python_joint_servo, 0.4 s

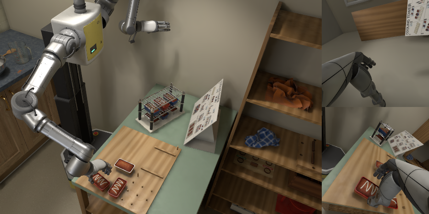R joints -2 78 -20 81 121 -60 -90, 398 -616 83, 0 0 -100, 41 91 0, 65, tips 12 10 134, 25 91 136, 6 92 135, -11 92 131. L joints 144 24 -128 139 -107 101 -73, 456 230 515, 31 88 -37, -92 18 -35, 104, tips 9 10 133, 25 -112 135, 6 -113 135, -11 -113 131. Torso joints 930. Camera 836 -1297 1245, -16 74 -66, 96 27 7
right.servo_j([-0.040, 1.356, -0.348, 1.419, 2.114, -1.053, -1.574])
right.gripper.move(0.065)
right.move_thumb(0.012, 0.010, 0.134)
right.move_index(0.025, 0.091, 0.136)
right.move_middle(0.006, 0.092, 0.135)
right.move_ring(-0.011, 0.092, 0.131)
left.servo_j([2.510, 0.424, -2.242, 2.429, -1.874, 1.762, -1.269])
left.gripper.move(0.104)
left.move_thumb(0.009, 0.010, 0.133)
left.move_index(0.025, -0.112, 0.135)
left.move_middle(0.006, -0.113, 0.135)
left.move_ring(-0.011, -0.113, 0.131)
torso.move(0.930)

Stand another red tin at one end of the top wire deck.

right.servo_j([0.009, 1.286, -0.402, 1.333, 2.087, -1.052, -1.624])
right.gripper.move(0.066)
right.move_thumb(0.012, 0.009, 0.134)
right.move_middle(0.007, 0.092, 0.135)
left.servo_j([2.508, 0.422, -2.242, 2.430, -1.874, 1.763, -1.267])
